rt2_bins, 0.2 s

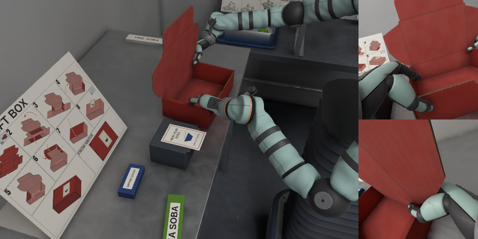R 632 -155 867, -27 87 -41, 94 14 -32, 8, tips 23 38 99, 17 57 104, 3 60 104. L 533 75 872, 28 -55 -79, -95 -4 -31, 57, tips 11 -7 106, 17 -75 108, 6 -80 106. Base. Camera 366 887 1556, 22 -71 -67, -96 -29 -1

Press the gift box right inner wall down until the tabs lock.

0 128 128 128 128 128 128 225 127 119 132 128 134 130 128 130 130 128 128 128 128 128 128 255 129 116 122 128 137 126 128 136 126 128 128 128
